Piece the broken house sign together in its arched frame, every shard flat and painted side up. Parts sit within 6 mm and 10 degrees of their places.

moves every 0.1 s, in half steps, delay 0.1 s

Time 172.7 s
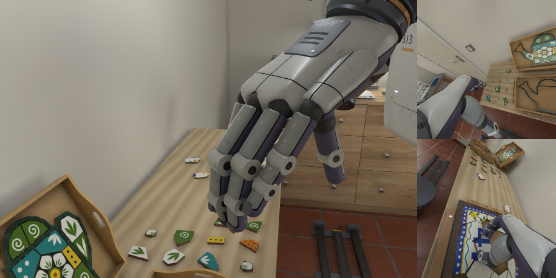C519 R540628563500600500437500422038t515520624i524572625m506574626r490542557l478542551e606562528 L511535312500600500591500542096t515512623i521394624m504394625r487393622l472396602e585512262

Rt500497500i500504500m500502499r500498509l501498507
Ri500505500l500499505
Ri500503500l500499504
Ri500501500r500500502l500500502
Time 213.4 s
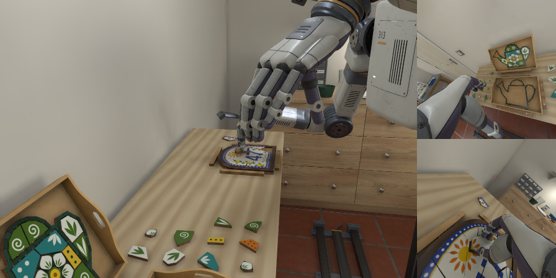C519 R528626578498599514506487599022t514528624i523563625m506566625r490543556l478542551e611591543 L521535359500600500591500542096t515512623i521394624m504394625r487393622l472396602e595513308

hold
R500502497
R501502494
R501502492
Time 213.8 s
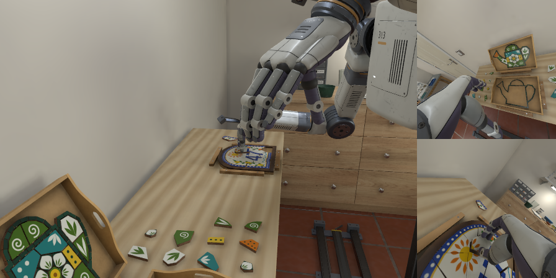C519 R528626577497598521506479598022t514528624i523563625m506566625r490543556l478542551e611592542 L521535359500600500591500542096t515512623i521394624m504394625r487393622l472396602e595513308

hold
R500502497494500499500
R500502503489500498500
R499502506480500497500
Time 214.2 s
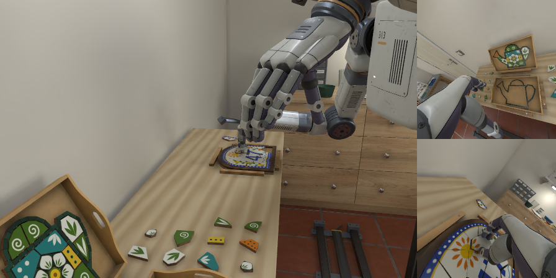C519 R528627576497598520506481598022t514528624i523563625m506566625r490543556l478542551e611592541 L521535359500600500591500542096t515512623i521394624m504394625r487393622l472396602e595513308

R500504507478500497500
R499504506478500497500
R499504506480500497500
R498502504487500499500
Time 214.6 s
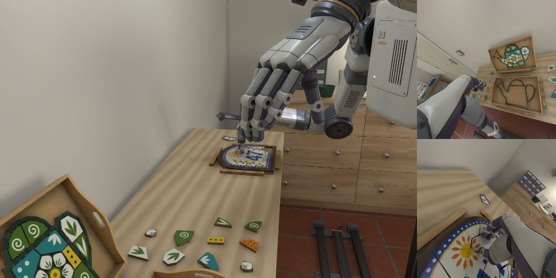C519 R528628577500600505506495600022t514528624i523563625m506566625r490543556l478542551e610592542 L521535359500600500591500542096t515512623i521394624m504394625r487393622l472396602e595513308

hold
hold
Rl500500499
Rt502514496i500496498m500493497r500500501l501499501
Rt502506499i500501500m500498499r501497503l501498503
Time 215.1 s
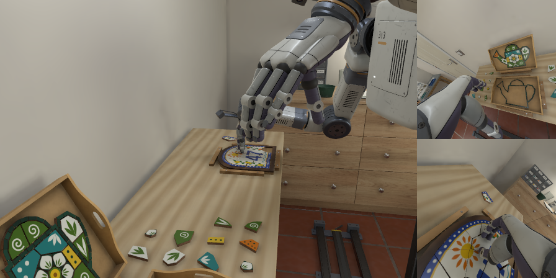C519 R528628577500600499506501600022t514528624i523563625m506566625r490543556l478542551e609592542 L521535359500600500591500542096t515512623i521394624m504394625r487393622l472396602e595513308

Rt501498500i500505500m500502500r500498506l501498505
Rt501496500m500502500r500499505l501498507
Rr500500504l500499505
Rl500499504
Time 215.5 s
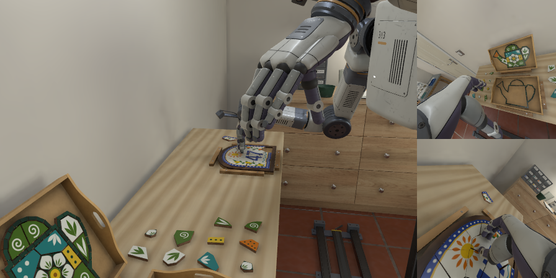C519 R528628577500600500505500600025t515527624i523567625m506568625r490540561l479540556e609592542 L521535359500600500591500542096t515512623i521394624m504394625r487393622l472396602e595513308

R500494500r500500502e501496509
R501486502500498500500t500496500i501504500m500504500r500500502
R497484517500490500500t500485500i501516500m500515500r500500502
R491488539500476500500r500500502
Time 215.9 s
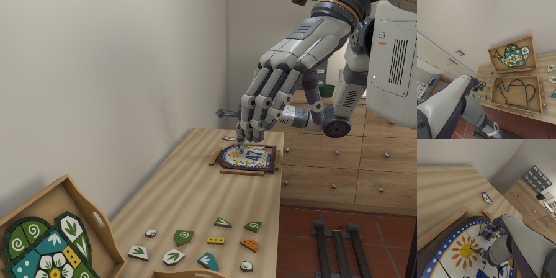C519 R528627577500600500505500600030t515524624i523569625m506569625r490540564l478539560e609591543 L521535359500600500591500542096t515512623i521394624m504394625r487393622l472396602e595513308

R485494575500456500500i500511500
R479496607500434500500
R473498626500422500500
R471500630498420501500t500499500
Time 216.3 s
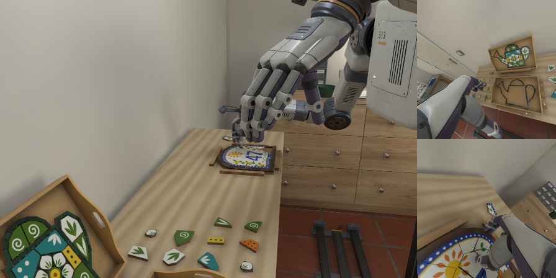C519 R525625591501600499476501597058t515510624i524584625m506583625r490540566l478539560e613585553 L521535359500600500591500542096t515512623i521394624m504394625r487393622l472396602e595513308

R472502624498424501500e501420579
R475502618500426503500
R478504603502438503500
R483508579502454503500
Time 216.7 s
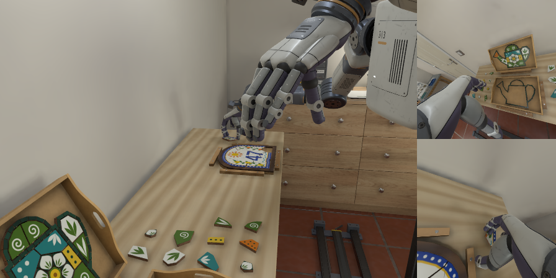C519 R520626616502600498428503570059t515509624i524584625m506584625r490540566l478539560e613569569 L521535359500600500591500542096t515512623i521394624m504394625r487393622l472396602e595512308

R489510550501472502500
R495506524501486502500
R499500506
hold
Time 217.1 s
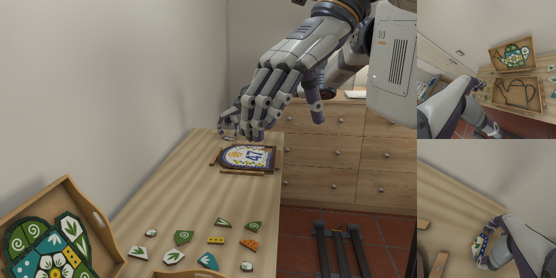C519 R517628627501600499414501551059t515509624i524584625m506584625r490540566l478539560e606564573 L521535359500600500591500542096t515512623i521394624m504394625r487393622l472396602e595512308

hold
R500512500
R502524499
R502524499
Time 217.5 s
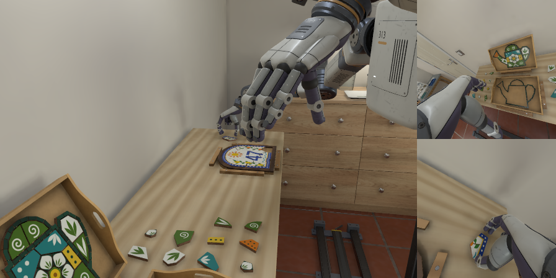C519 R517628627501600500414501551059t515509624i524584625m506584625r490540566l478539560e606564573 L521535359500600500591500542096t515512623i521394624m504394625r487393622l472396602e595512308

R501514502
hold
R500502500
hold
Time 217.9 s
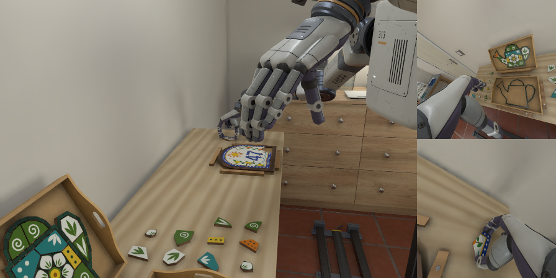C519 R517631627501600500414501551059t515509624i524584625m506584625r490540566l478539560e605565572 L521535359500600500591500542096t515512623i521394624m504394625r487393622l472396602e595512308

Rt500513500i500488500m500488500
Ri500487500
Ri500496500m500499500
Rt500504500m500499499l500500499
Rt501510498i499499499m500496498r500500497l501501498
